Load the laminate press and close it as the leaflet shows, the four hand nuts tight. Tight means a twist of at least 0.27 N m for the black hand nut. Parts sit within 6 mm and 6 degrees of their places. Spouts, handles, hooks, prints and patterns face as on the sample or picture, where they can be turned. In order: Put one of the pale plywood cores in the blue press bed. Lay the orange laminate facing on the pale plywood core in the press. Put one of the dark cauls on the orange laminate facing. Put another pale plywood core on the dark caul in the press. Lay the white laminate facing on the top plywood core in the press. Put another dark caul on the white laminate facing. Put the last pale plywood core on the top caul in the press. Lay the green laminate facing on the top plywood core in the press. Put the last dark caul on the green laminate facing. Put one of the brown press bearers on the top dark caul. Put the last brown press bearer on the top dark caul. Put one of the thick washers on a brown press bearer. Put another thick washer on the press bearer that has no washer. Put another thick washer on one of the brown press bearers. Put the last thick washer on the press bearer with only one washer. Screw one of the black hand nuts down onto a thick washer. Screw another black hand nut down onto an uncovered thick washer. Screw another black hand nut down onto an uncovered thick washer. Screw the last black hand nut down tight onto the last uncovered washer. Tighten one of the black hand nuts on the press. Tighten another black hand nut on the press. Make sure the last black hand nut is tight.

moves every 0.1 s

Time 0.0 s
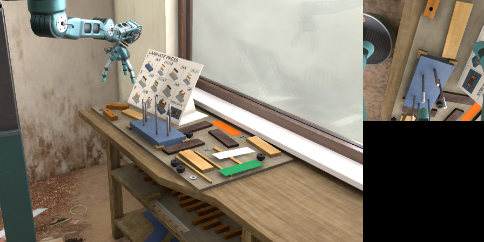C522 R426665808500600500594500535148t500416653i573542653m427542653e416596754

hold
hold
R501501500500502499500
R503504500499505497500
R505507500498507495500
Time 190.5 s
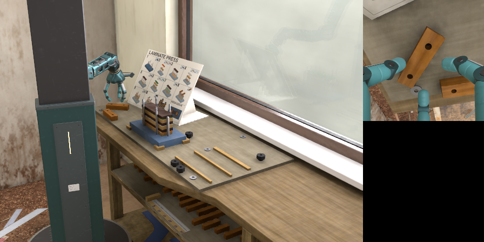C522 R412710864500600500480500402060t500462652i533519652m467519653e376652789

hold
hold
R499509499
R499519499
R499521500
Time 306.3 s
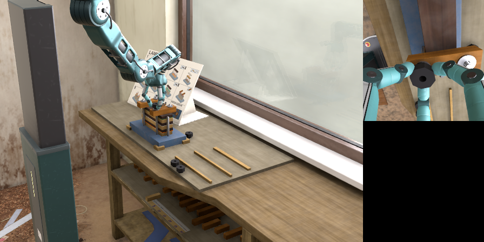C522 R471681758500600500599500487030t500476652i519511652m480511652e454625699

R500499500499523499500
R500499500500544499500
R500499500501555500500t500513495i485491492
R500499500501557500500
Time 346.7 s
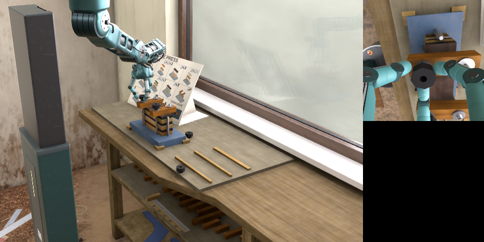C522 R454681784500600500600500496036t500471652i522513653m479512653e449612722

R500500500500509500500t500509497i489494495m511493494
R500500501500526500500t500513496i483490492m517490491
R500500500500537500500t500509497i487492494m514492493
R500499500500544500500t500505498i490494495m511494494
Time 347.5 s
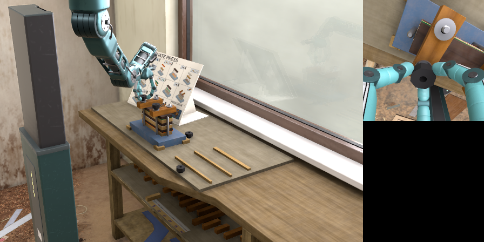C522 R454681784500600499537499407031t500475651i520511652m480512652e442633707

R500499500501551500500t500507498i489494495m512493495
R500499500500534500500t500503499i496498498m505497498
Rt500499500i501500500m499500500
R500500500500484500500t500498500m499501500
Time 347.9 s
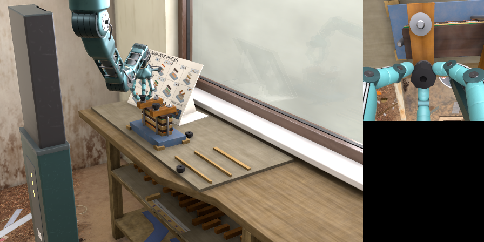C522 R454681784500600500500500400033t500474651i521512652m479512653e438637704

R500500500500460500500i501500500
R501500499500448500500
R500500500500446500500t500501500
R500500501500446500500t500502500
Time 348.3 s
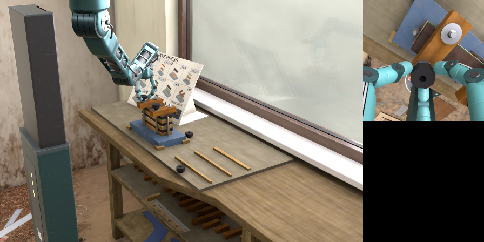C522 R454681784500600500567500426035t500473651i522513652m478513652e443632708

R500500500500446500500t500498501m502499500
R500500500500452501500i497498500m501500500
R500500500500458501500t500496501i499500501
R500499500500464500500t500504499i495497498m505497498
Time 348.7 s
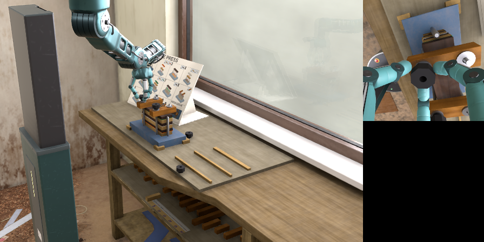C522 R454681784500600500599500484036t500471652i522513653m479512652e449618719

R500499500500478500500t500510497i489494495m512493495
R499500500500492500500t500514495i484491492m516491492
hold
R499499500500500500500m515491492
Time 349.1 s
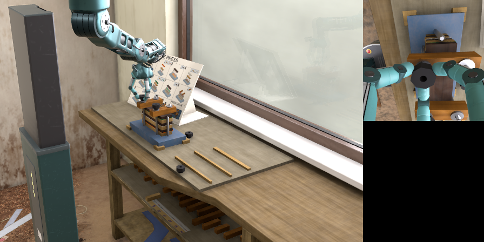C522 R454681784500600500600500497030t500475651i520512652m481511652e450610723

R500499500500502500500
R500500500500515500500
R500499500500529500500
R500499500500537500500
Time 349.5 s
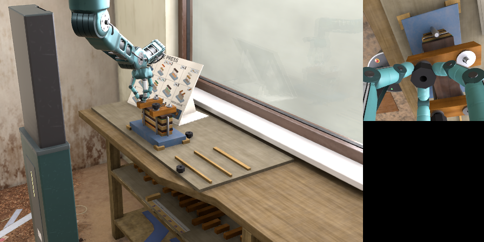C522 R454681784500600500595500470030t500475651i520512652m481511652e449618718

R500500500500544500500
R500500500500550500500
R500499500500554500500
R500499500500554500500
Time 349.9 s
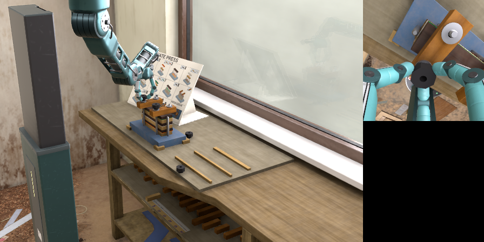C522 R454681784500600499551499414030t500475651i520511652m481511652e443631708

R500499500500554500500
R500499500500549500500t500507497i489494495m511494495
R500499500501531500500t500502500i497498499m503498499
R500499500500507499500t500499500i501500500m499500500
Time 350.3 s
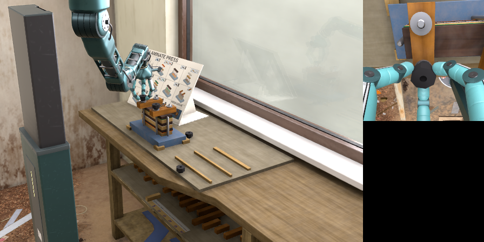C522 R454681784500600500498500400032t500475652i520512652m480512652e438637704

R500500500500479499500t500499500i501501500m499501500
R500500500500457500500t500498500i501501500
R500500500500447500500t500499500
R500500500500445500500t500500499
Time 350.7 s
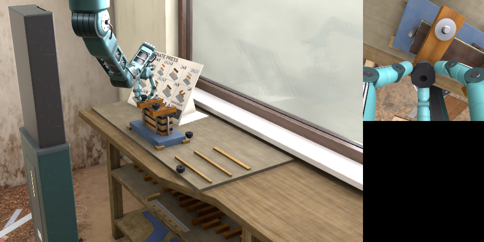C522 R454681784501600500555500417035t500473652i523513652m479512652e442634707

R500501500499446501500t500501500
R500500500500447501500t500501501i497499500m502499500
R500499501500453501500t500502501i496498500m499500500
R500500501500459500500t500503501i501500500
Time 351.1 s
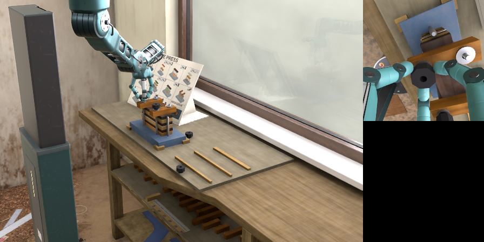C522 R454681784500600500597500474034t500474652i522513653m479512652e448621717

R499500500500467500500t500504500
R499500499500482500500t500502499i496497498m504497498
R500500499500500500500t500506497i490494496m510494496
R501500499500520500500i489493496m512493495
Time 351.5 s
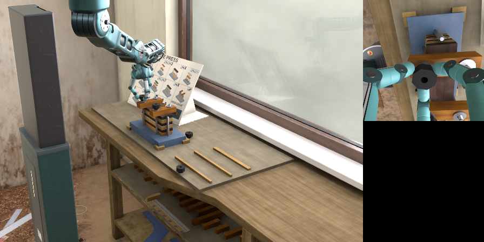C522 R454681785500600500600500491031t500476652i521512652m479512652e449612722

R501499499500534500500t500507497i488494495m513493495
R501499499500542500500
R500499499500548500500t500509496i487493494m513492494
R500499499500552500500t500510496i485492493m515492493
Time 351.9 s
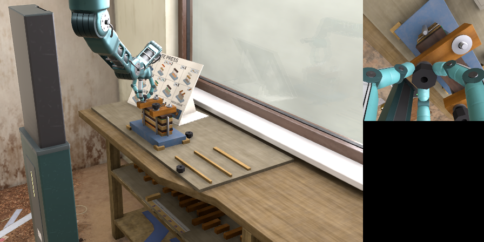C522 R454681785500600499575499434030t500477652i520512652m480512652e446627712

R500499499500553500500t500511495i484491492m516491492
R500499498501554500500i483491492m516491492
R500499498501554500500i484491492
R500499499501542500500t500506498i492495497m508495497
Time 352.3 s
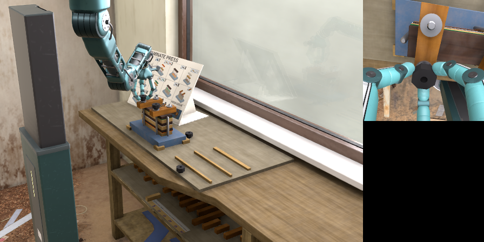C522 R454681785499600500508500400030t500477651i520512652m480512652e439636705

R499499499500523500500t500501500i500500501m500500501
R499499499500496499500t500499500i501501500m499500500
R499500498500469499500t500498500i501501500m499501500
R500500499500452500500t500498499i501501499m498501499
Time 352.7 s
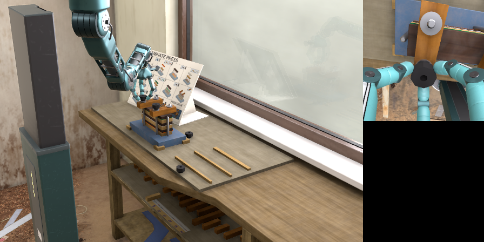C522 R454681784500600500526500403034t500474652i522513653m479512652e439636705

R501500500500446500500
R501500501500445500500
R501500501500446500500
R501499501500450501500t500498501i501500500m503498500
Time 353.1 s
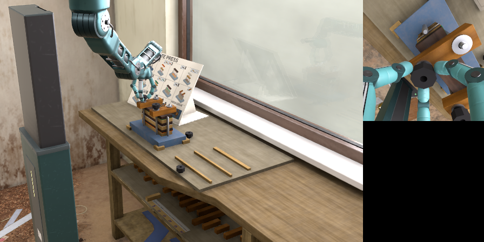C522 R454681784501600499587499451036t500473651i523513652m477513652e446627712

R500499501500457501500
R500499501501462500500
R500500500501472500500m499500500
Rt500505499i494496498m506497498
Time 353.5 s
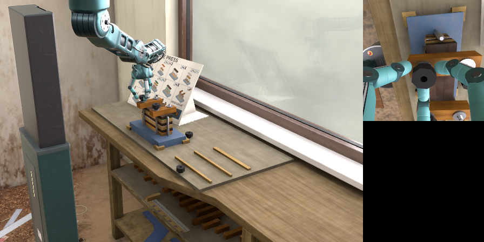C522 R454681784500600500600500496037t500471652i524514652m478512652e449612722

R500500500499507500500t500510497i487493495m512493495
R500500500499525500500t500513495i484491493m516491492
R500500500500536500500t500507497i489494495m512493494
R500500499501544500500t500505498i492495496m510494495
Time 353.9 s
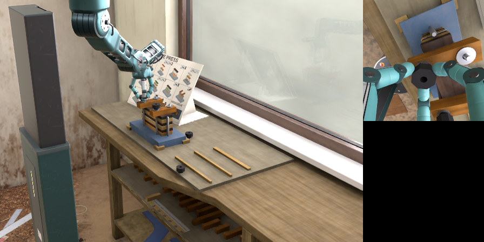C522 R454681784500600499591500460031t500476651i520512651m480512652e448620717

R500500499500549500500
R499500499500552500500t500506498i491495496m511494495
R499500499500553500500t500507497i489494495m512493494
R500499499500553500500t500508496i487493494m514492493
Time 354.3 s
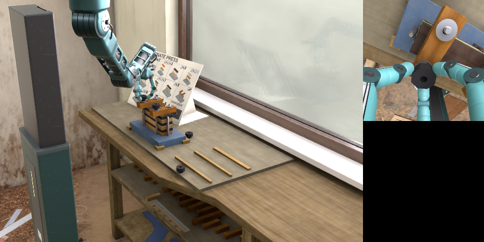C522 R454681784499600500538500408031t500475651i520512651m480511652e442633707

R500499499500551500500t500508497i488494495m512493494
R499499500500537499500t500503499i495497498m505497498
Rt500499500i501500500m499500500
R500500499500487500500i501501500
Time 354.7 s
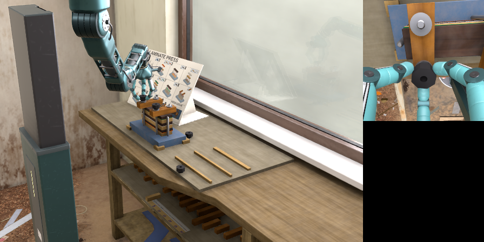C522 R454681784500600500499500400033t500474651i522512651m479512652e437637704

R500500499500462500500t500499500m499501500
R501500500500449500500
R501500501500446500500
R501500501500446500500
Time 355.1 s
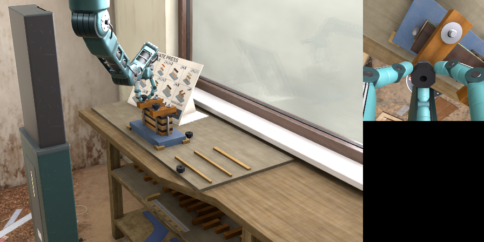C522 R454681784500600500566500425035t500474651i522513651m479512652e443632708

R500500500500446500500t500497501i502501501m500500501
R500499500500451500500m503498501
R500499501501459501500t500500501i499500500m502499499
R500500501500464501500t500507498i492495497m508495496
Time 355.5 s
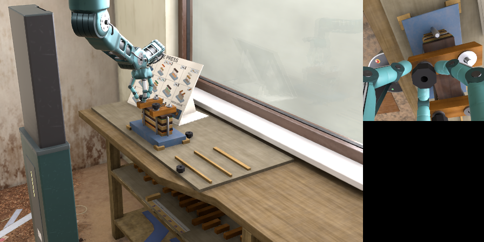C522 R454681784500600500598500482036t500472652i523513652m479512653e448618718

R500500500500476500500t500512496i485491494m514492493
R499499500500490500500t500512495i485491493m515491492
Rt500508496i488493494m513492493
Rt500505498i491495496m510494495
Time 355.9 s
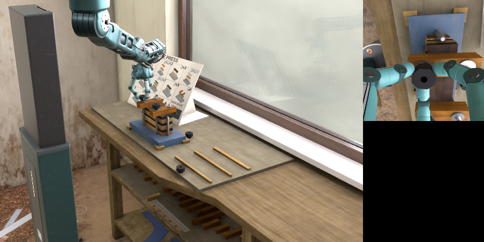C522 R454681784500600500600500498031t500476651i521512651m480511652e450610723

hold
hold
Ri491495496
hold
R499498500
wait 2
R499499500500515500500t500506498i489495495m512493494
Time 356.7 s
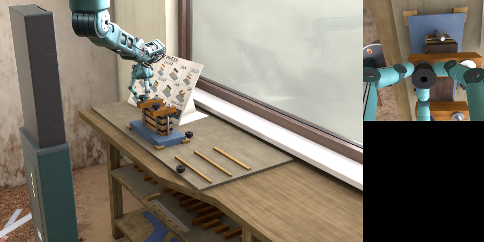C522 R454681784500600500600500497031t500476651i521512651m480512652e450610723

R499499500500530500500t500508497i487494494m514492493
R499499499500538500500t500509497i486493494m516491492
R499499499500544500500t500506498i488494495m513493494
R499499499500550500500t500507497i487494494m515492493
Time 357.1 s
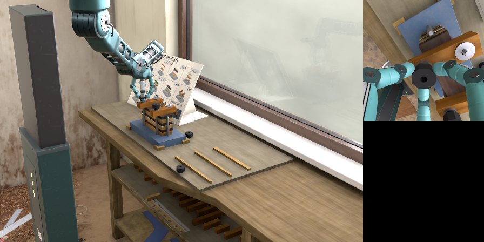C522 R454681784500600499586500448030t500476651i520512651m480511652e446625714

R499499499500554499500t500508496i486493493m515491492
R499499499500554499500i486493493
R499499499501554500500t500508497i486493493
R499498499501549500500t500506498i490495496m511494495
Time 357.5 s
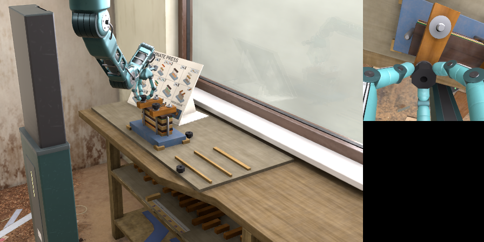C522 R454682784499600499524500403030t500476651i520512651m480511651e440635705

R499498499500531499500t500502500i497499499m503498499
R499499500500508499500t500499500i501500500m499500500
R499499499500480499500i501501500m499501500
R499499499500457500500
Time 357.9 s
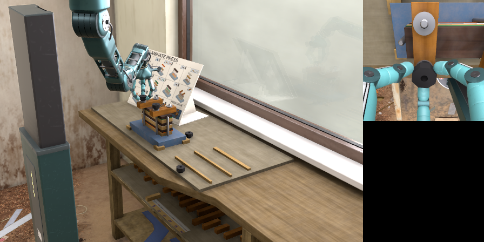C522 R454681784500600500510500400034t500474651i523513652m480512652e438636704

R501500500500447500500
R501501501500446500500
R501501501500446500500
R500500500500447501500t500497501i501500500m502499500
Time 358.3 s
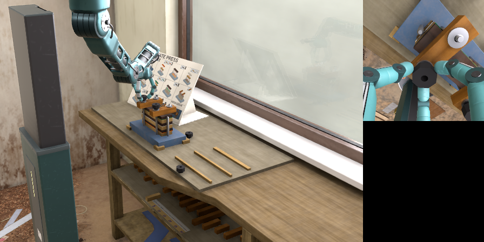C522 R454681784501600500577499436034t500474651i523513652m479512652e445628711

R500499500500453501500m503498501
R500499501500459500500t500501500i497498499m503498499
R501499501501467500500t500507498i490494497m509495496
R500499501500482500500t500512496i484491493m515491492
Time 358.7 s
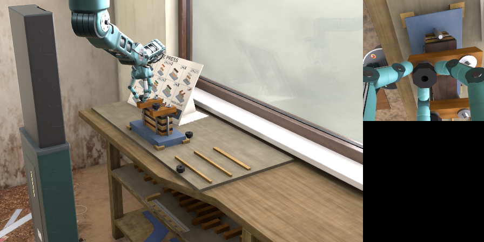C522 R454681784500600500600500492033t500475651i522513652m480512652e449613722

R500500500500500500500t500511496i485491493m515491492
R500500500500520500500t500506498i489494495m512493494
R500499500500534500500t500505498
R500500500500544500500t500504498i491495496m510494495
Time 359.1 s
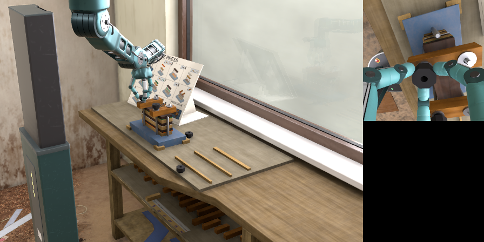C522 R454681784500600500596500470031t500477651i521512651m480511652e448620717

R500500500500549500500
R499500499500552500500
R499500499500553500500t500506498i489494495m512493494
R499499499500553500500t500507497i487493494m513493493
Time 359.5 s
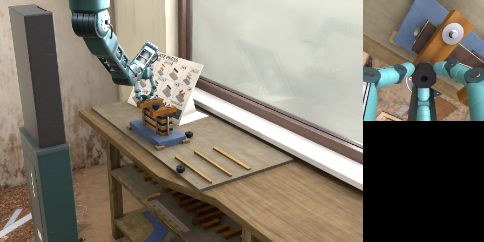C522 R454681784500600500551500414031t500476651i521512651m480511652e442633707

R499499499500553500500t500508497i486493494m514492493
R499499499500540500500t500504498i493496497m507496497
R499499499500520499500t500499500i501500500m499500500
R499500499500493499500
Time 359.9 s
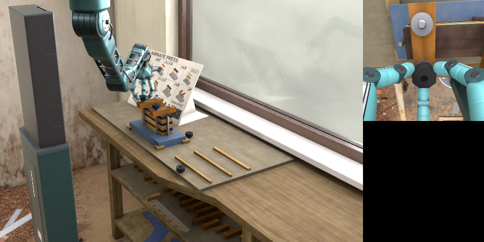C522 R454681785500600500497500400032t500476651i522513651m480512652e437637704

R499500499499466500500t500499500i501501500m499501500
R500500499499451500500
R501500500500446500500
R501500500500446500500
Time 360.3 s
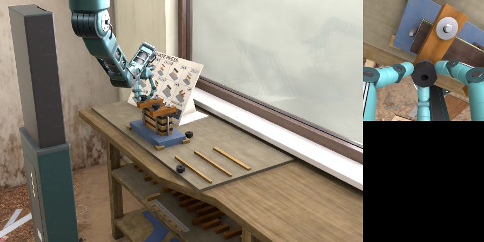C522 R454681784500600499555499416035t500475651i524514652m479512652e442632708

R501500501500446500500t500497502i501501501
R500500500500450501500m503498501
R500499500500456501500
R501499501501461500500t500503499i496498499m504498499
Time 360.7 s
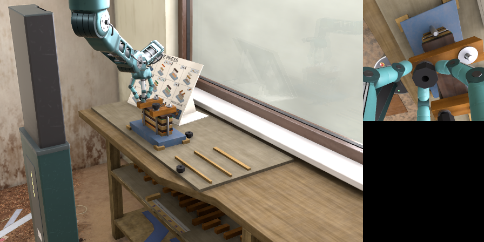C522 R453681784500600499597500474038t500472653i525514653m479512653e448619718

R501499501501474500500t500508497i489494496m510494495
R500500501500491500500t500513495i484491493m515491491
R500500501500511500500i485491493
R499499500500528500500t500507497i488493494m513493493
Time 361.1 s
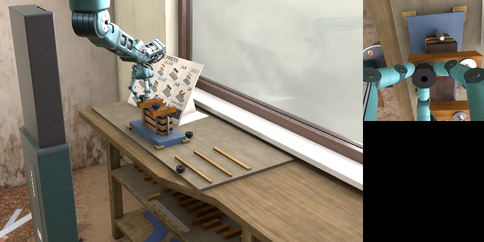C522 R454681784500600500600500490030t500477651i521512651m480511652e449613721

R500499500500538500500t500508497i487492494m515491492
R500499500500545500500
R500499500500550500500
R499499499500553500500
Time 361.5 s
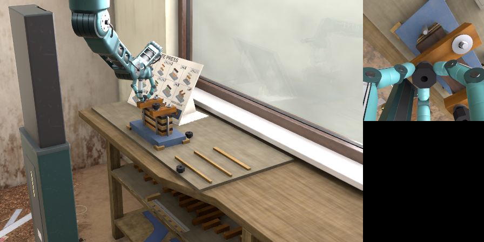C522 R454681784500600500575500433030t500477651i521512651m480511652e445629711

R499499499500553500500
R500499499500553500500
R499499499500550500500t500506497i489494495m511494494
R499499499500533500500t500502499i496498498m504498498
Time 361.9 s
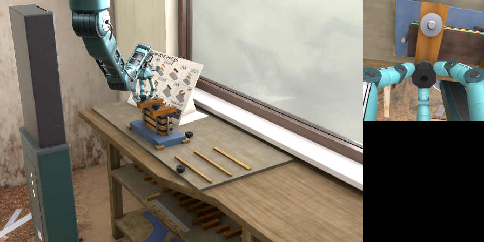C522 R454682785499600500516500401030t500477651i521512651m480511652e438636704

R499499499500510500500t500499500i501500500m499500500
R499500499499481499500t500499500i501501500m499501500
R500500499499458499500t500498500i501501500m499501500
R500500499500448500500
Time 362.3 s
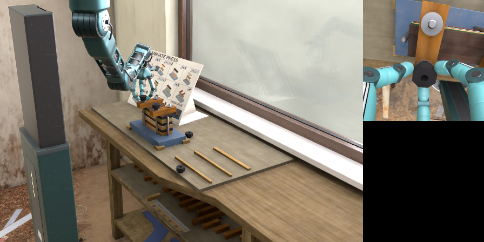C522 R454681784501600499526499403034t500475651i523513652m479512652e440635705

R501500500500446501500
R501500500500446501500t500501500i499500500
R500500501500447500500t500500501i501501500m502499500
R500500500500453500500t500502501m504498500
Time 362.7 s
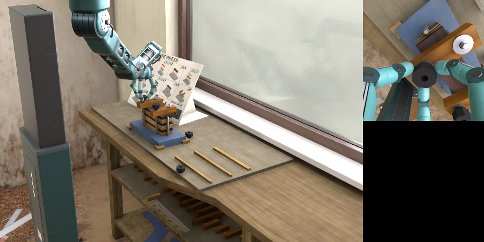C522 R454682784500600500587499450035t500475651i524514652m479512652e446625714

R500499500500459500500t500502501i502501501m501499500
R501499501501466501500t500503501m499500500
R501499501500479501500t500504500
R501500500500492500500t500502499i497498499m505497498
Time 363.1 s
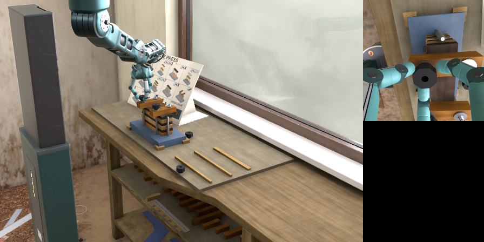C522 R454681784499600500600501496036t500477653i526515653m478513653e450610723

Rt500506497i491495496m511493495
R500500500i491495496
Rt500504498i495497498m508495497
Rt500505498i494497498m509494496
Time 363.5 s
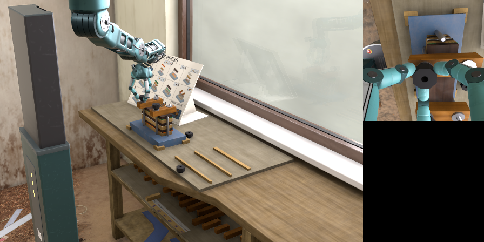C522 R454681784500600500600500498031t500478652i522513651m479512652e450610723

Rt500507497i493496497m511493495
Ri492495497m512493495
hold
hold
Rm512492495
R501500500
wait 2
R501500501500514500500t500508497i491494497m513491494
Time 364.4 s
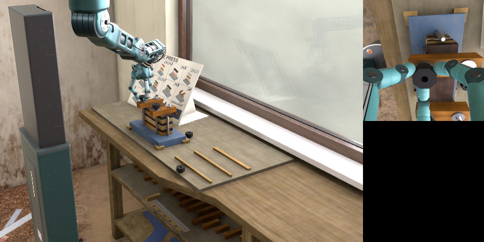C522 R454682784500600500600500498031t500478652i522513651m480512652e450610723

R501500501500528500500i491494496m513491493
R501499500500535500500t500510496i490493495m515490492
R501500500500542500500t500512495i488492494m517488491
R501500500500549500500t500510496i490492495m515489493
